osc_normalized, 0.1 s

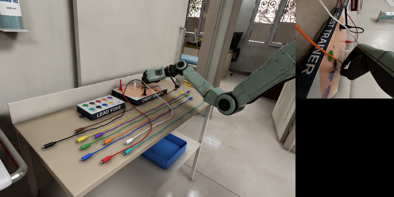R 809 155 61, 81 3 -58, 4 99 11, 0, tips 18 42 148, 22 67 150, 8 54 76, -13 51 68. Base. Camera -114 749 424, 76 -52 -40, -53 -85 9

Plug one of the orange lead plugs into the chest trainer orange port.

[0.006, -0.006, 0.081, 0.007, 0.104, -0.056, 0.99, -0.006, -0.006, 0.000, -0.007, 0.008, 0.001, 0.000, 0.000, 0.000, 0.000, 0.000, 0.000, 0.000, 0.000, 0.000]
